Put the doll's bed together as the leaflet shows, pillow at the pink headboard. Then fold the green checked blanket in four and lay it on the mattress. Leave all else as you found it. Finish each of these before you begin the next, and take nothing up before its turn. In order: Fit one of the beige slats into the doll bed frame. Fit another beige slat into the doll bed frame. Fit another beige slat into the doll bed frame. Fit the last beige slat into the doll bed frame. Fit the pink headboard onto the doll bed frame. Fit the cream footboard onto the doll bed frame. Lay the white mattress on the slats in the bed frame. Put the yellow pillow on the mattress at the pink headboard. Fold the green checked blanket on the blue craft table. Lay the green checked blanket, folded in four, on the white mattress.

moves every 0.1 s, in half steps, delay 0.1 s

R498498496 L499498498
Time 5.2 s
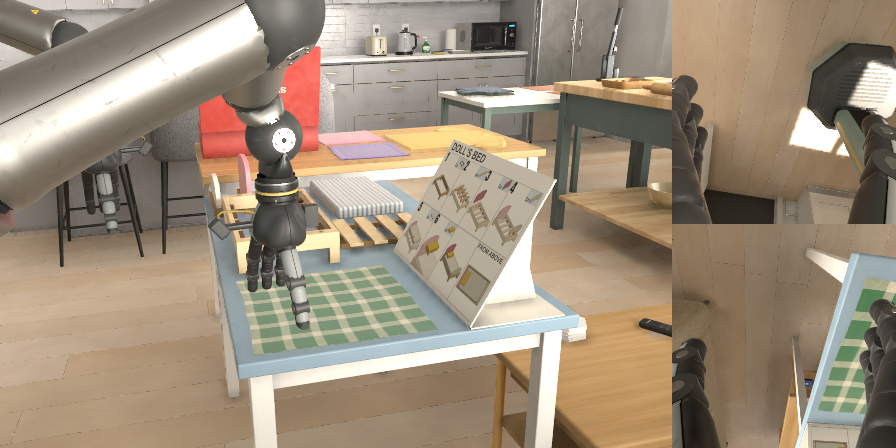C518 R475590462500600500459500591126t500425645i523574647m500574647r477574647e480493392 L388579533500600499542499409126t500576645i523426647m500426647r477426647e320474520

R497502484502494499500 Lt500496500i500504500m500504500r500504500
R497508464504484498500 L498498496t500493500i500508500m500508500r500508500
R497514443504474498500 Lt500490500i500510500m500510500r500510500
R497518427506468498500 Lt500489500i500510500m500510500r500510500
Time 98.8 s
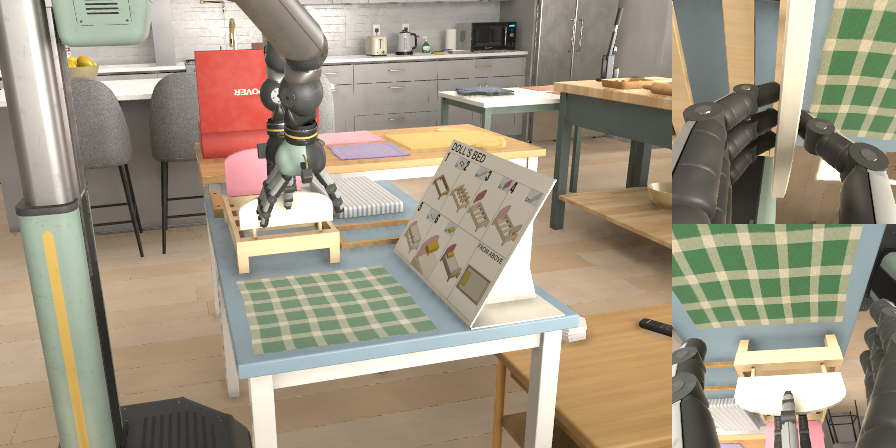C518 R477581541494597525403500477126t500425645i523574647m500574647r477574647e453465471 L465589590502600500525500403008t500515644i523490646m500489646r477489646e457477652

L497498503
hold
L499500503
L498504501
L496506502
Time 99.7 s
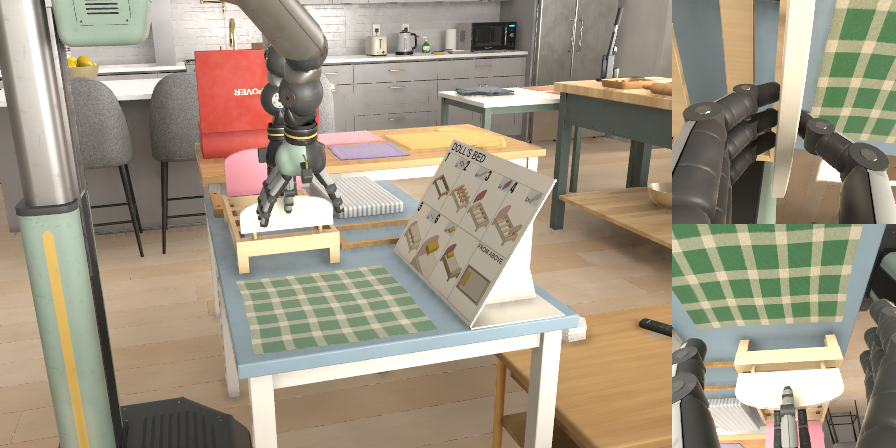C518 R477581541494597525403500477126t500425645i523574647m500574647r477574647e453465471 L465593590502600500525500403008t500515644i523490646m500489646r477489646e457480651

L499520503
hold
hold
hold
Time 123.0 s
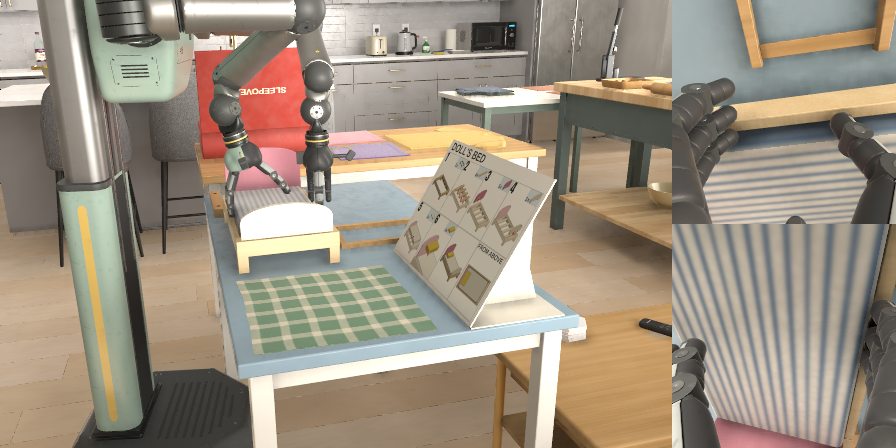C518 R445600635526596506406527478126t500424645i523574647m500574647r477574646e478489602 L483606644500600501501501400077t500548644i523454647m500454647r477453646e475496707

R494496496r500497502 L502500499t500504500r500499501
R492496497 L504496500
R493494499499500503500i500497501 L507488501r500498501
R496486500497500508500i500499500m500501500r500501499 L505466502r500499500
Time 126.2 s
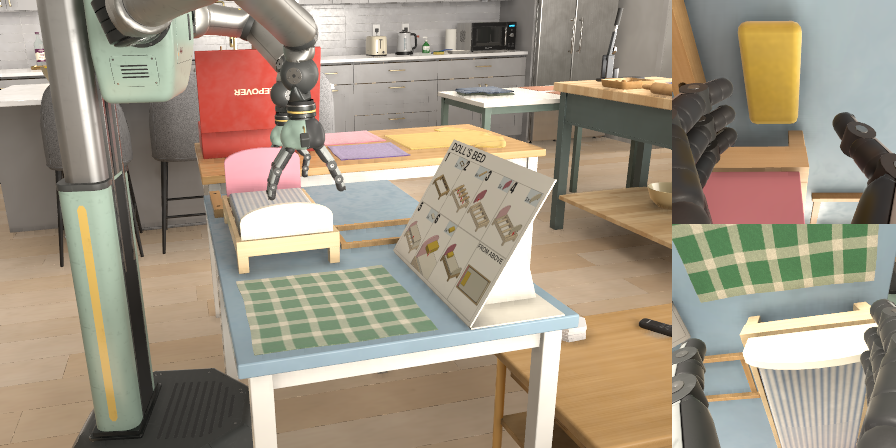C518 R479578573501600501401501484126t500424645i523574647m500573647r477574647e452474512 L455603712500600500598500519081t500550645i523452647m500452647r477452647e427496771

L491502500
hold
hold
hold
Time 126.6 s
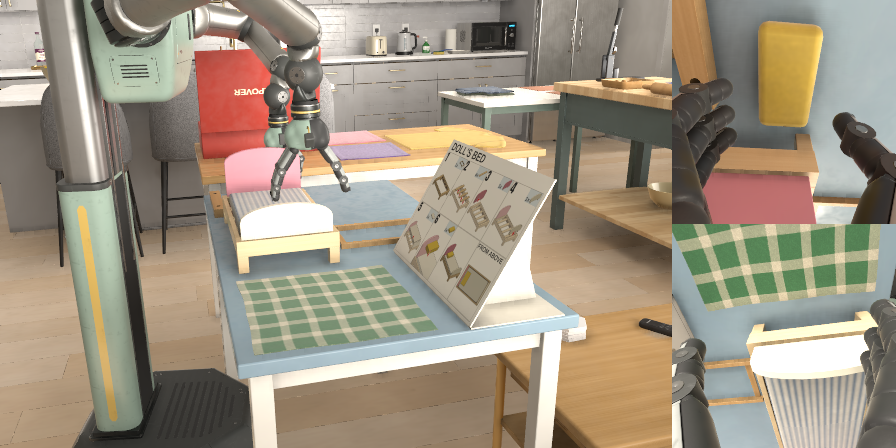C518 R480578571501600501401501484126t500424645i523574647m500573647r477574647e452474511 L453604712500600500597500523081t500550645i523452647m500452647r477452647e427497772

hold
L499498498
L498498496
hold
hold
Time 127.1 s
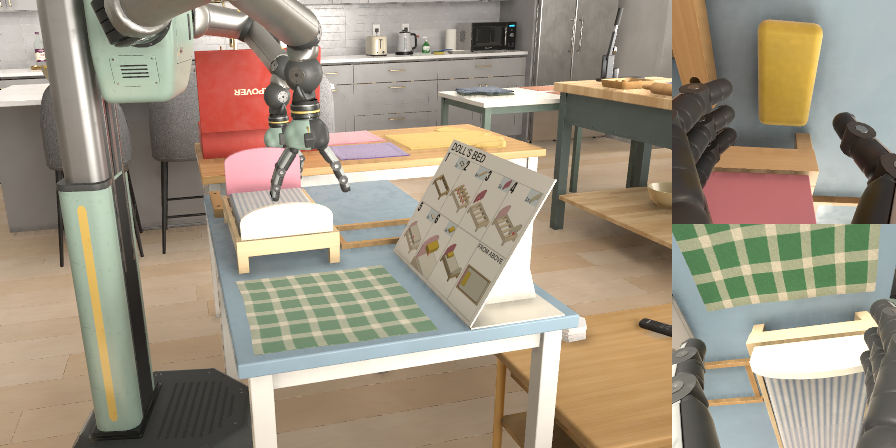C518 R480578571501600501401501484126t500424645i523574647m500573647r477574647e452474511 L454604711500600500597500523081t500550645i523452647m500452647r477452647e427497771

hold
L499530503
L500558504
L498566505
L499560503
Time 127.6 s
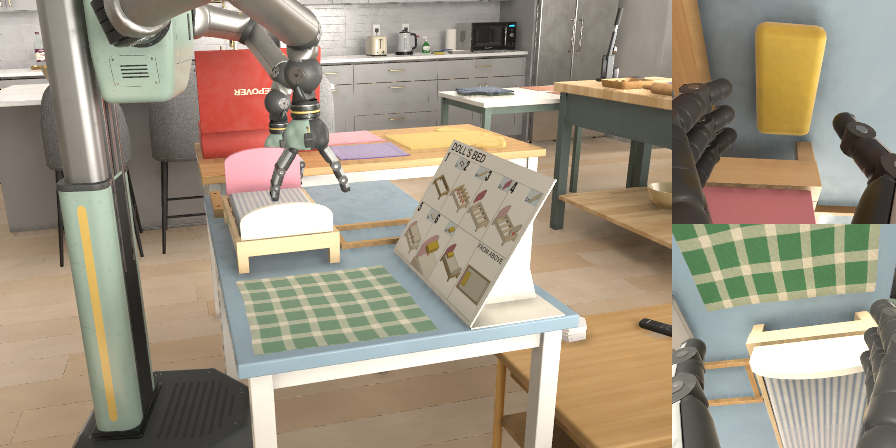C518 R480578571501600501401501484126t500424645i523574647m500573647r477574647e452474511 L454610712500600500597500523081t500550645i523452647m500452647r477452647e428500770

L498554501
L498544501e515516489
L496524502e511508491
L499506498e505504496
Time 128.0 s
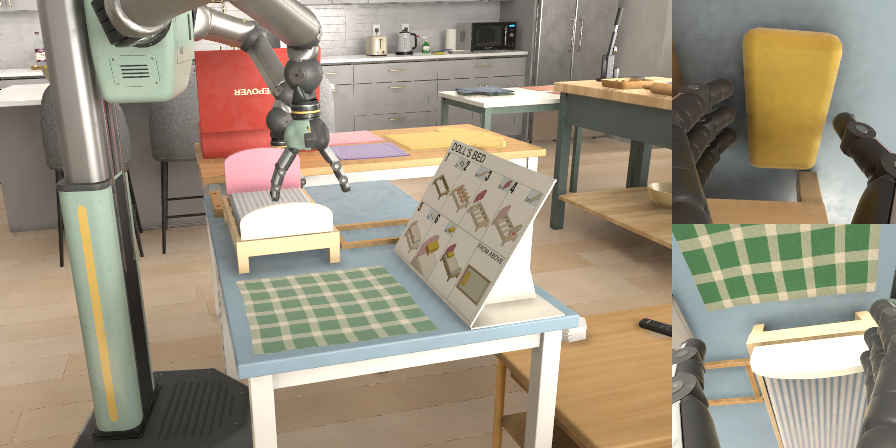C518 R480578571501600501401501484126t500424645i523574647m500573647r477574647e452474511 L454623712500600500597500523081t500550645i523452647m500452647r477452647e431505768

hold
L498498501
Lt500498500i500501500m500501500r500501500
Lt500495500i500504500m500505500r500504500
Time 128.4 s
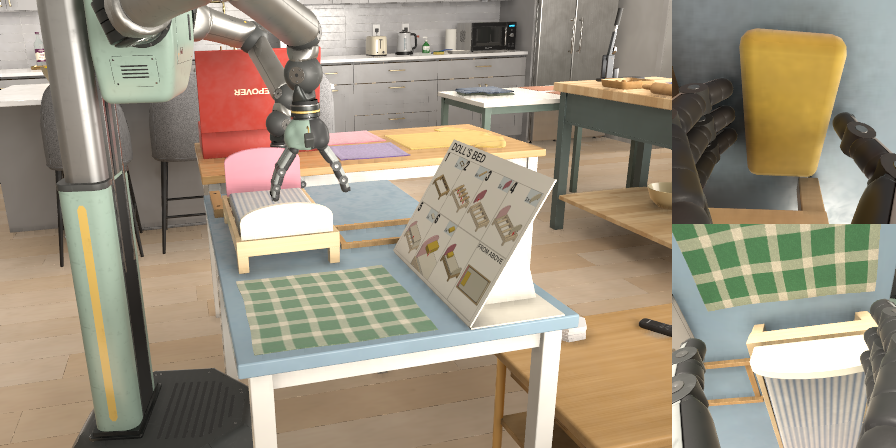C518 R480578571501600501401501484126t500424645i523574647m500573647r477574647e452474511 L454623712500600500597500523081t500550645i523452647m500452647r477452647e431506768

Lr500508500
Lt500496500i500505500m500505500r500504500
Lt500497500i500505500m500505500r500504500
Li500505500m500505500r500504500
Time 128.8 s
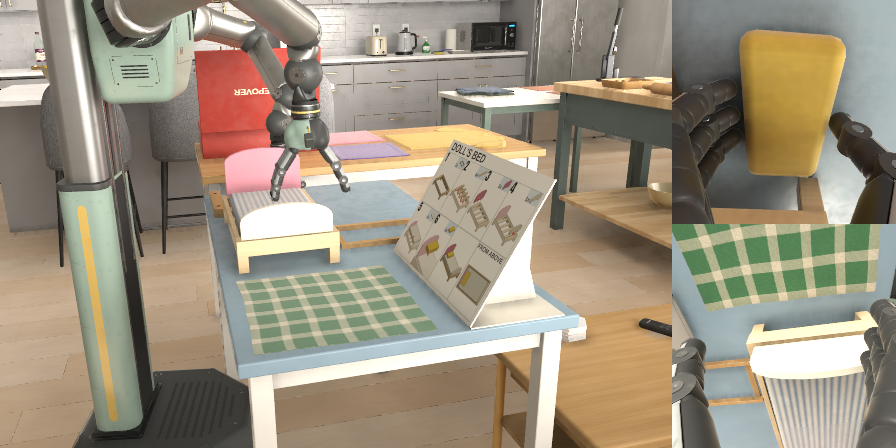C518 R480578571501600501401501484126t500424645i523574647m500573647r477574647e452474511 L454623712500600500597500523071t500546645i523457647m500457647r477457647e431505768

Lt500497500m500503500
Lt500499500i500500499m500500499r500500499
Lt500489499i500505499m500505499r500504499
Lt500478497i500510499m500510499r500510499
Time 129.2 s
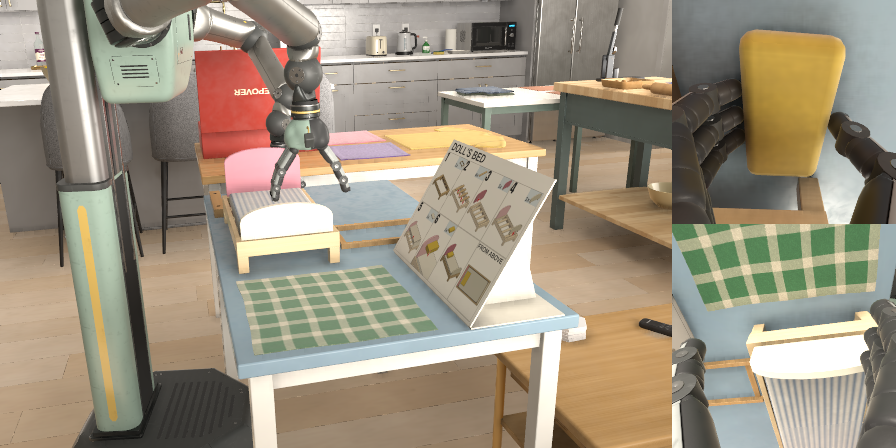C518 R480578571501600501401501484126t500424645i523574647m500573647r477574647e452474511 L454623712500600500597500523068t500545645i523459646m500459646r477460647e431505768

L500494500t500472495i500514499m500514499r500514499
L504476500t500477496i500512499m500512499r500512499
L514456503500502500500t500479497i500513499m500513499
L542448510501506502500t500483498i500511499m500511499r500511499
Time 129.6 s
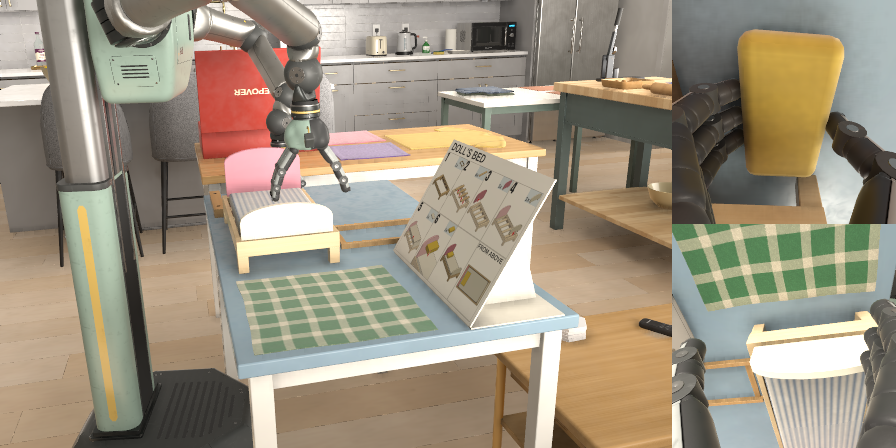C518 R480578571501600501401501484126t500424645i523574647m500573647r477574647e452474511 L454621713500600500597500523065t500542645i523460646m500460646r477460647e430504768

L570448520501510502500t500485498i500509499m500510499r500509499
L584448522500512500500t500487498i500508499m500508499r500508499
L585448520500514500500
L584448503500516500500t500488499e545470474
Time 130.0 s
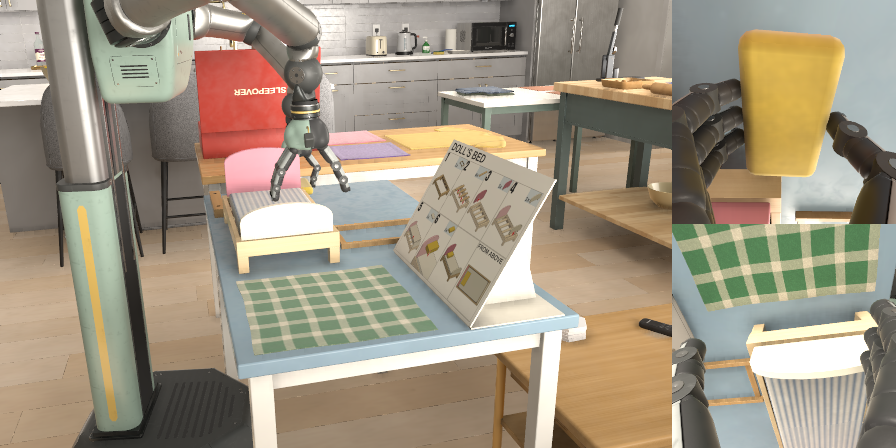C518 R480578571501600501401501484126t500424645i523574647m500573647r477574647e452474511 L468610716500600500599500516065t500543645i523460647m500460646r477461647e432499768

L579452485501518502500i500507500m500507500r500507500
L561464474501526502500
L539476464501532502500t500487499
L527482456502536499500
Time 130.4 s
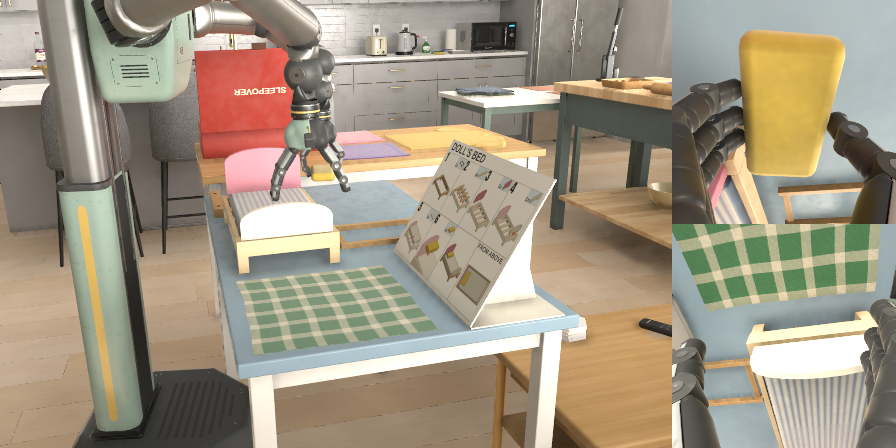C518 R480578571501600501401501484126t500424645i523574647m500573647r477574647e452474511 L485600713498600500600502497065t500544645i523460647m500461647r477461647e444493761

L521486447502536499500
R497498499 L516490441501536502500
L515490435501536502500
L516490432501536502500
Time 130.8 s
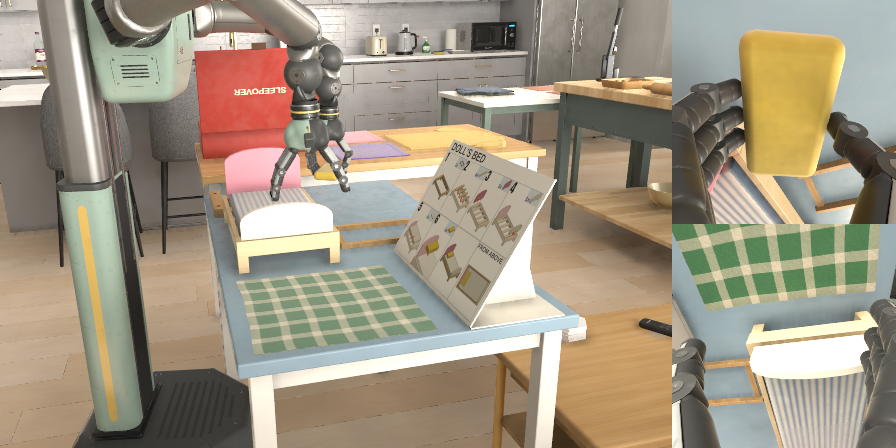C518 R480578571501600500401501484126t500424645i523574647m500573647r477574647e452474511 L490598703498600501596502474065t500544645i523460647m500461647r477461647e451492754

L514492433501536502500
L513492435500536500500
L510490437500536500500e540490446
L503492442501536502500e535488445
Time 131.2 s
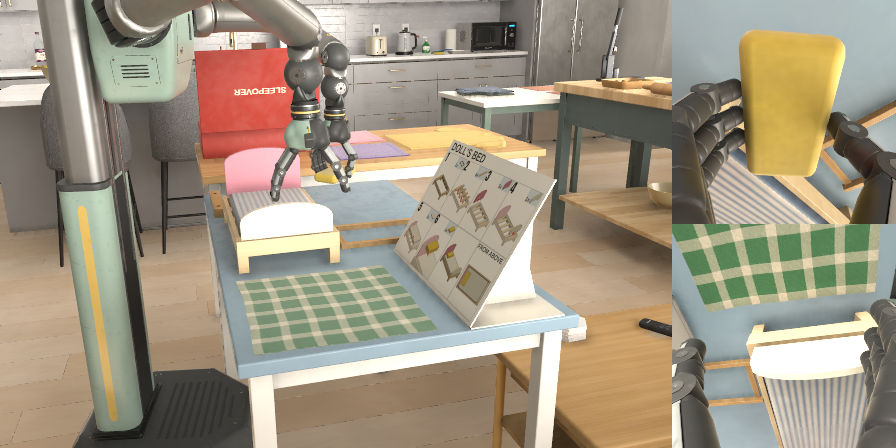C518 R480578571501600501401501484126t500424645i523574647m500573647r477574647e452474511 L494596687497600502584504445065t500544645i523460647m500461647r477461647e463490740

L494492446501536502500
L480492450500536500500
L469492454500536500500
L449494459501536502500
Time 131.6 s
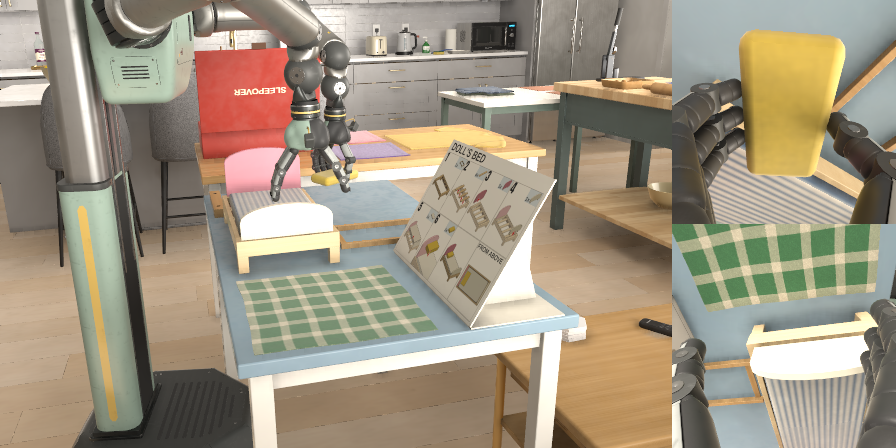C518 R480578571501600501401501484126t500424645i523574647m500573647r477574647e452475511 L492595676497600504568505427065t500544645i523460647m500461647r477461647e467489733

L429494463501536502500
L412494473500536500500
L400494480501536502500
L398496486501536502500
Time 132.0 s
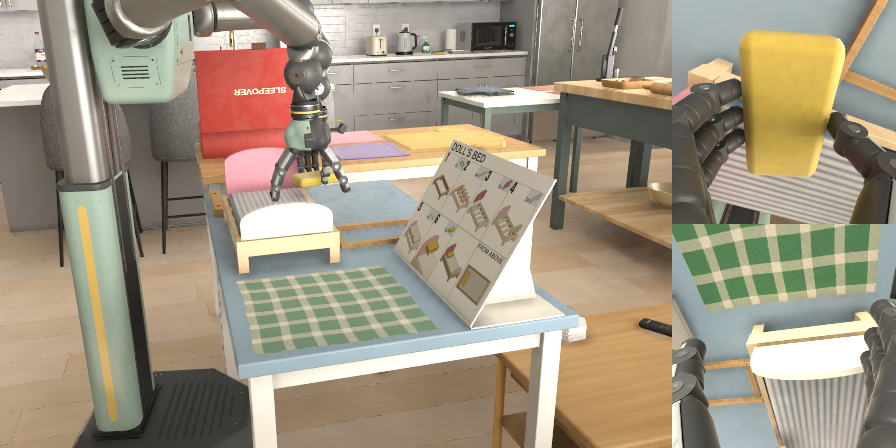C518 R480578571501600501401501484126t500424645i523574647m500573647r477574647e452475511 L475593668497600505542506409065t500544645i523460647m500461647r477461647e469489729

L403500488501532502500e509496476
L411504491500520500500e512484468
L422508497500508500500e512490467
L434512503
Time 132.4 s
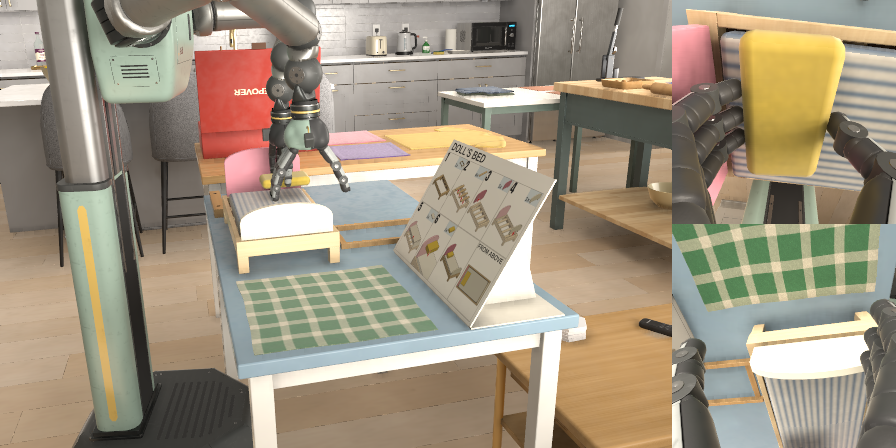C518 R480578571501600501401501484126t500424645i523574647m500573647r477574647e452474511 L457593666498600506524507403065t500544645i523460647m500461647r477461647e470487724

L449516507
L469522509
L487528510
L494518507
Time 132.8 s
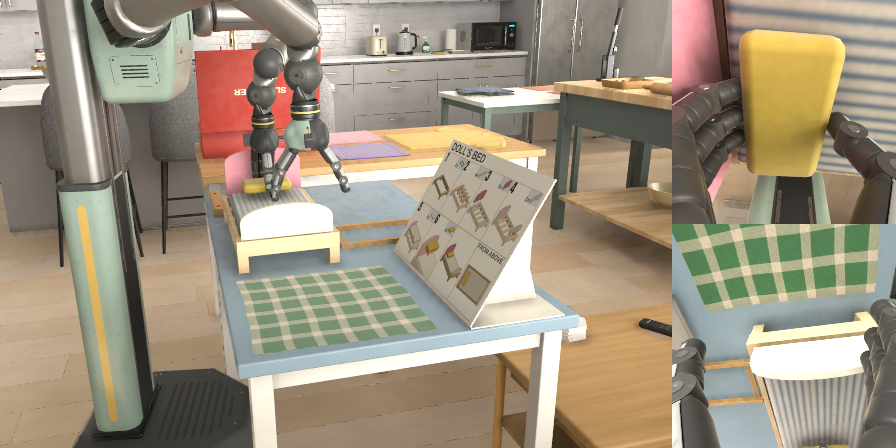C518 R480578571501600501401501484126t500424645i523574647m500573647r477574647e452474511 L446597667498600506523507403065t500544645i523460647m500461647r477461647e471490721

hold
hold
Lt500490499i500505499m500505499r500505499
L498498501t500497500i500502500m500502500r500502500
L499496498t500501500i500499500m500499500r500499500
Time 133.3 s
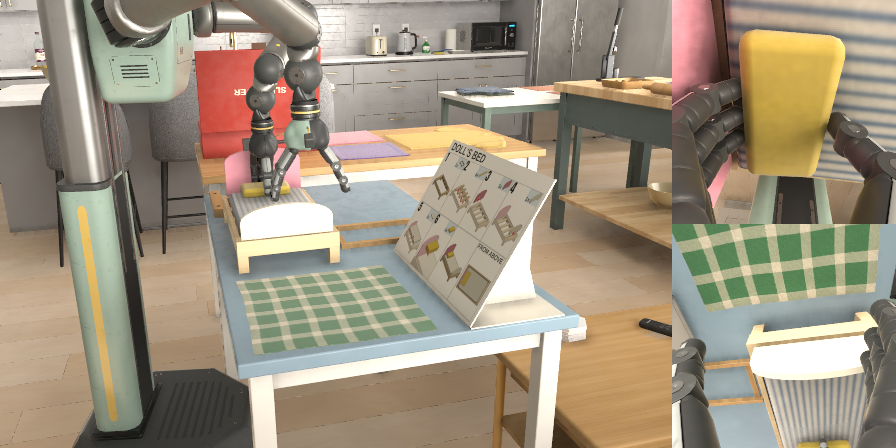C518 R480578571501600501401501484126t500424645i523574647m500573647r477574647e452474511 L446600667498600506523507403066t500544645i523460647m500460647r477460647e471492722

L499494498
L499490498t500501500i500499500m500499500r500499500
L499482498i500499500m500499500r500499500
L503464497t500503500i500497500m500497500r500497500
